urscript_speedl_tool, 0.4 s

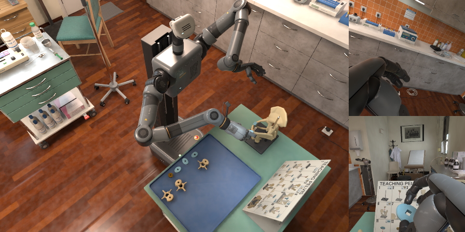R 346 1060 616, 71 69 15, 46 -29 -84, 17, tips 18 23 108, 26 67 110, 6 45 63, -14 43 57. L 455 1035 979, 66 51 -55, -64 0 -77, 72, tips 17 -2 123, 28 -91 124, 6 -90 125, -17 -91 121. Base. Camera 1389, -3 82 57, 100 3 0

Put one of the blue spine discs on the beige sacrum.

speedl(in_tool([0.185, -0.007, 0.149, 0.49, -0.16, -0.24]), a=5) # right
rq_move(250) # right
set_thumb([0.000, 0.000, 0.000]) # right
set_index([0.000, 0.000, 0.000]) # right
set_middle([0.000, 0.000, 0.000]) # right
set_ring([0.000, 0.000, 0.000]) # right
speedl(in_tool([0.000, 0.000, 0.000, 0.00, 0.00, 0.00]), a=5) # left
rq_move(64) # left
set_thumb([0.000, 0.000, 0.000]) # left
set_index([0.000, 0.000, 0.000]) # left
set_middle([0.000, 0.000, 0.000]) # left
set_ring([0.000, 0.000, 0.000]) # left
set_base([0.000, 0.000, 0.000])
